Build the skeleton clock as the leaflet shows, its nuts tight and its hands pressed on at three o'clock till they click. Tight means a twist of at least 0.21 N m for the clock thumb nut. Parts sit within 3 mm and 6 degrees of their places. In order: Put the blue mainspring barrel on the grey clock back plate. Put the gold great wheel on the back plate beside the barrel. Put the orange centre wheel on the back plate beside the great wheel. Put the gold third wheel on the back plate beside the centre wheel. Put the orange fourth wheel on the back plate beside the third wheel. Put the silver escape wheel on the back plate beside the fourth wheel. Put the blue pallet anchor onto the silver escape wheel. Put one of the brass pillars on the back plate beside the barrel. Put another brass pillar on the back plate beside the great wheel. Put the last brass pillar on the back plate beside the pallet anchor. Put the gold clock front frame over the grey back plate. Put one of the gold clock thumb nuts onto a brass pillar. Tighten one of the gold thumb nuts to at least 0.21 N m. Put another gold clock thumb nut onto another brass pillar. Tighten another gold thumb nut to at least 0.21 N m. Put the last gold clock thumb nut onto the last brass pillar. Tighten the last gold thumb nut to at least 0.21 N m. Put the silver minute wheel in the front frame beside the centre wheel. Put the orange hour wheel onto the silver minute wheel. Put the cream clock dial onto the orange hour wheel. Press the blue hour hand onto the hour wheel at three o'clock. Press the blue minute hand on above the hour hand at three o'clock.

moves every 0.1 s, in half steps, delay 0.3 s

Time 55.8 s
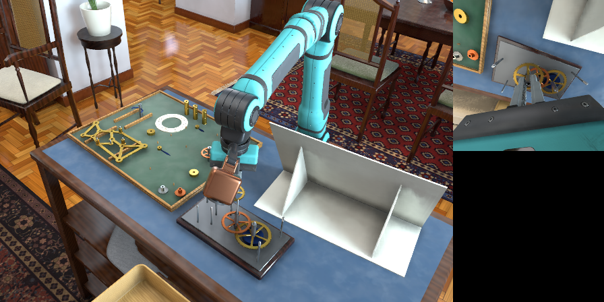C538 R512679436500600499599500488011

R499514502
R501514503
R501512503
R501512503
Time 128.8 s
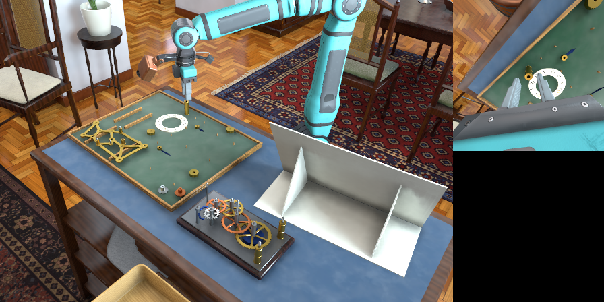C538 R473687565501600500534500406033

R502528501
hold
hold
R502498501499500502467
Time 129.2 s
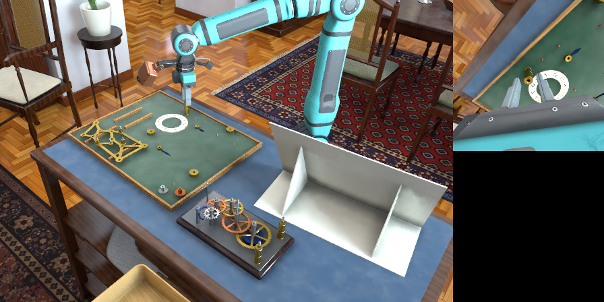C538 R472694565500600500534500406033

hold
hold
hold
R502494501
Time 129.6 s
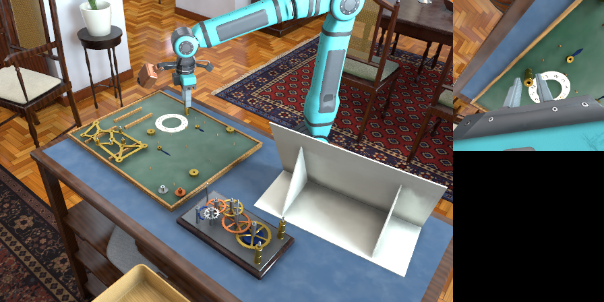C538 R472695565500600500534500406019

R502478501
R503456499
R505428491
R509408476
R513406445
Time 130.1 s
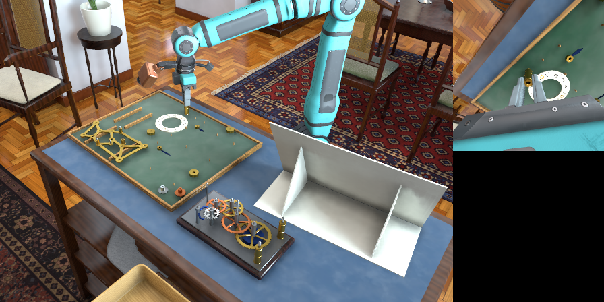C538 R472693565500600500534500406016

R521418412
R527440384
R529460366
R532472358
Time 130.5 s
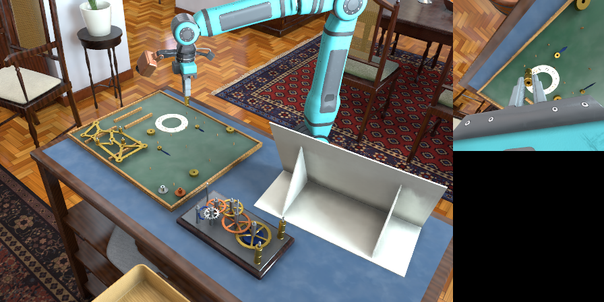C538 R473681561499600500534500406016

R531480354
R533484355
R532484352
R534486353
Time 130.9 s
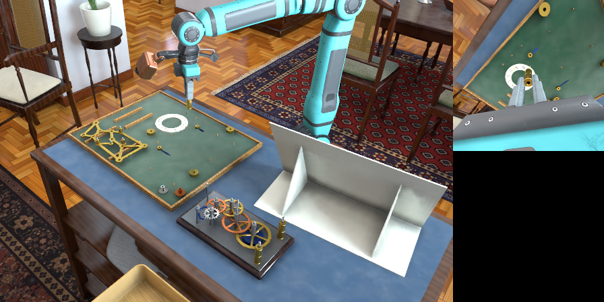C538 R477674541499600500534501406016

R532484352
R532486352
R531484354
R532486352
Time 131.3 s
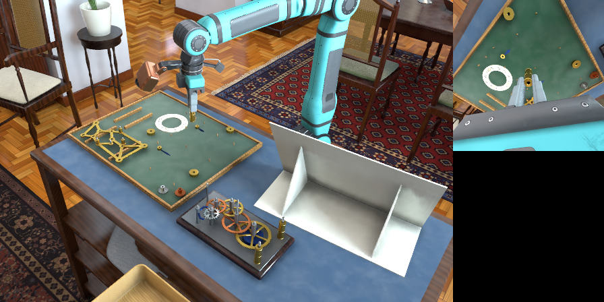C538 R481672518499600500534501406016

R534486353
R532486352
R532486352
R531488354
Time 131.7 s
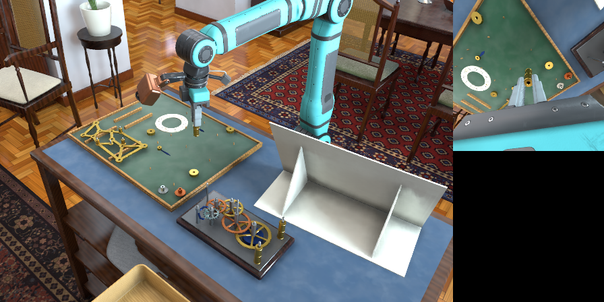C538 R486670495499600500534501406016

R531490356
R531494360
R529502366
R525514390
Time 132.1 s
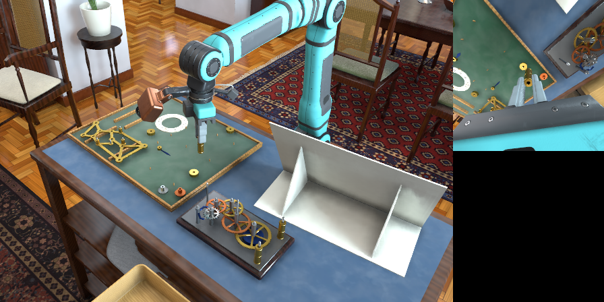C538 R491668472499600500534501406016

R518524419
R510520455
R506512479
hold
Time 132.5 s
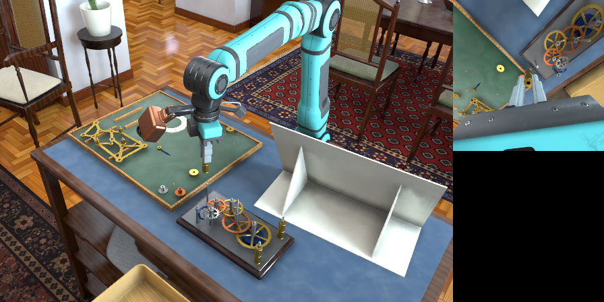C538 R495670450499600500534501406016

hold
hold
hold
hold
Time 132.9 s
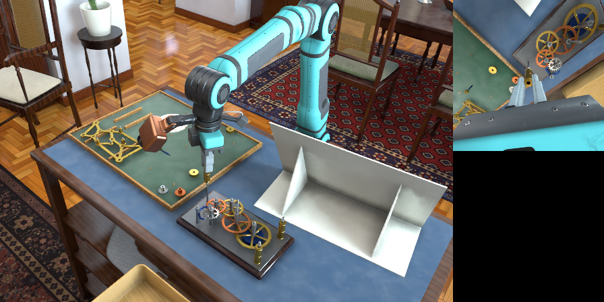C538 R496671448499600500534500406016

hold
R501496504
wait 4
R502500501501500498500
R504502501
R504506501
R504508501
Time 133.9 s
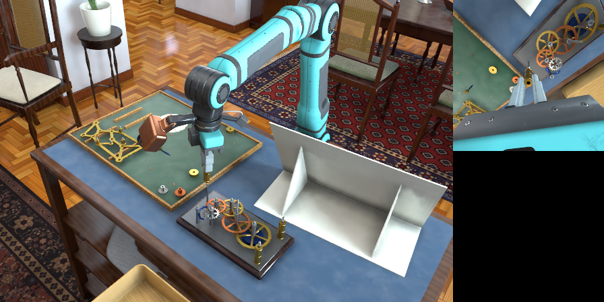C538 R495671448499600500534500406016

R502510501
R502512501
R502514501
R502514501
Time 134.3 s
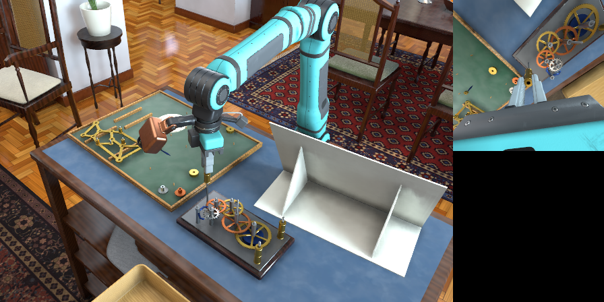C538 R496672448500600500534500406016

R502512501
R501512503
R501512503
R501514503
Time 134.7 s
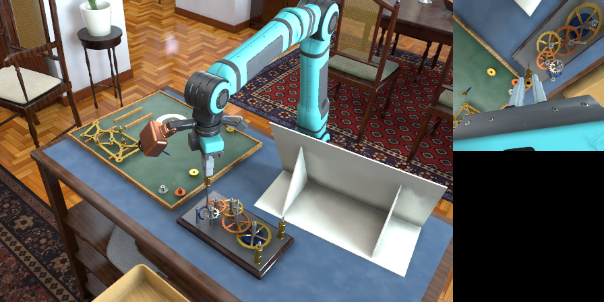C538 R496675448500600500534500406016

R501514503
R502514501
R502512501
R502512501
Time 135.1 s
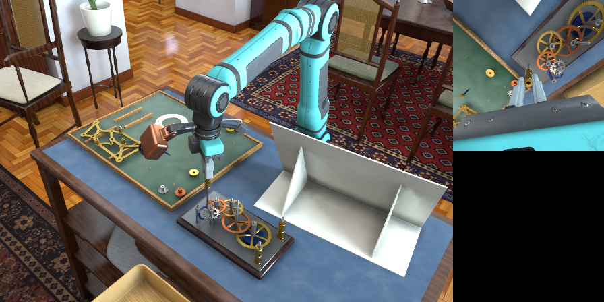C538 R496677448500600500534500406016

R501512503
R501514503
R501514503
R502514501
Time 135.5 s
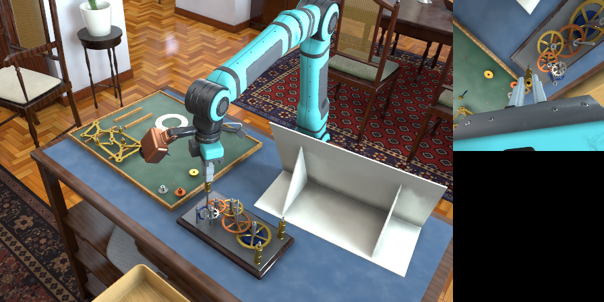C538 R496680448500600500534500406016

R502514501
R502512501
R499512502
R499512502
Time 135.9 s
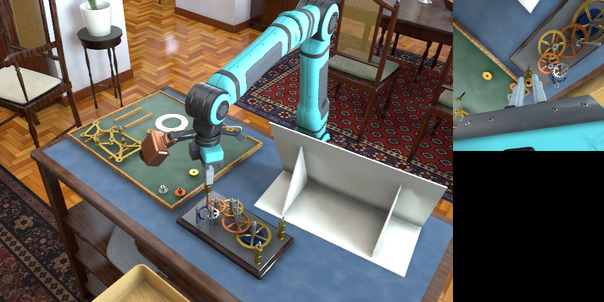C538 R496682448500600500534500406016

R501514503
R502514501
R502514501
R502512501
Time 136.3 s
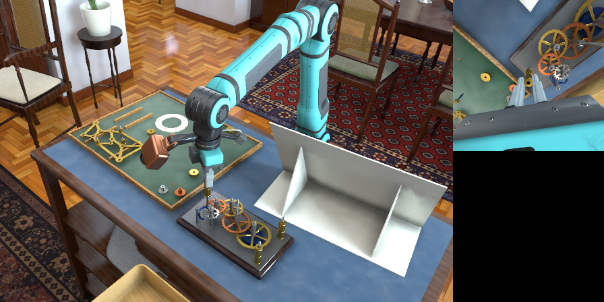C538 R496685448500600500534500406016

R501514503
R501512503
R501514503
R502512501
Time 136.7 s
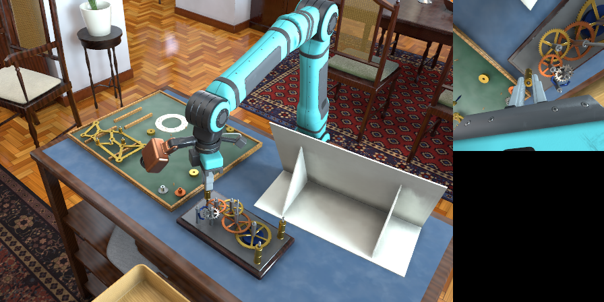C538 R496688448500600500534500406016

R502512501
R502510501
hold
R499504502
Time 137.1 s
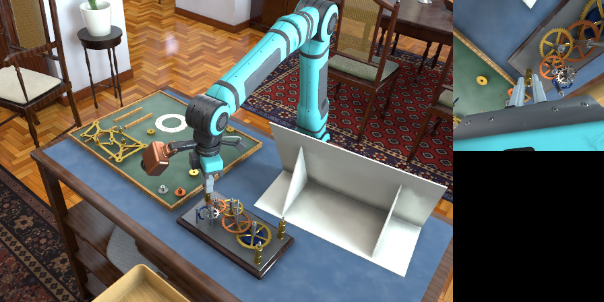C538 R496690448500600500534500406016

hold
hold
hold
R502502501500502500515
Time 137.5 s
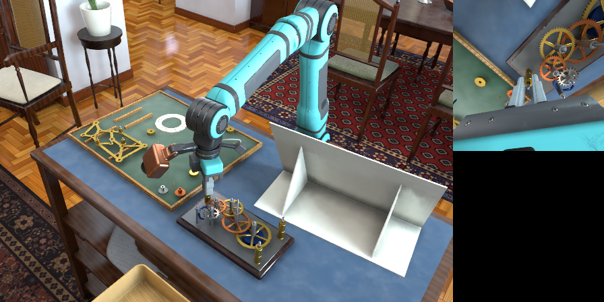C538 R496692448500600500534500406016

R502502501500502500509
hold
R501498503500500500500
R501492503
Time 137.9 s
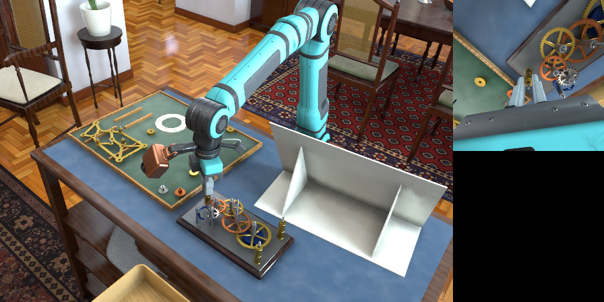C538 R496692448500600500534500406025

R501474503
R499452502
R495424507500496500500
R483410517500490500500
